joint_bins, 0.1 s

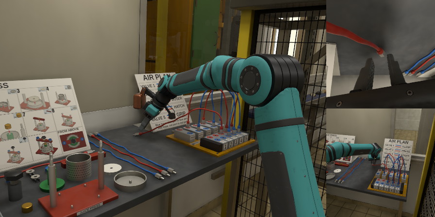R joints 27 18 87 29 57 -62, 857 -310 49, 48 20 -85, -39 92 0, 25. Base. Camera 70 540 402, 60 -76 -22, -78 -63 4

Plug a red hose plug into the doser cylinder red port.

128 128 131 128 123 132 59 128 128 128
